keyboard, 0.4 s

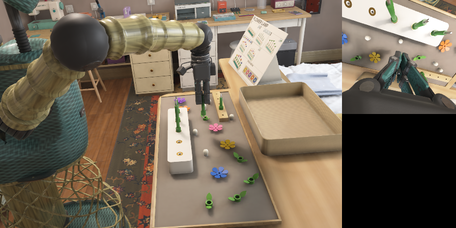R 69 512 1010, 1 100 1, 0 -1 100, 3. Base. Camera 673, -4 49 87, 100 9 0

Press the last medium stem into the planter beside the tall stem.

> a54 r5 s64 x3
